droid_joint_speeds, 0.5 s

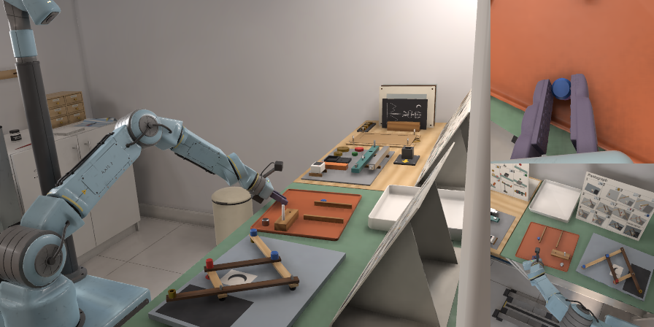R joints -89 59 -24 75 131 -23 104, 340 693 20, 66 43 -62, 54 -84 -2, 17. Torso joints 417. Base. Camera 883 -579 559, -44 85 -28, 89 44 -7

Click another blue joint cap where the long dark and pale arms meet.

[0.01, -0.02, 0.02, 0.00, 0.01, -0.02, -0.02, 0.86, 0.000, 0.000, 0.000, 0.000]
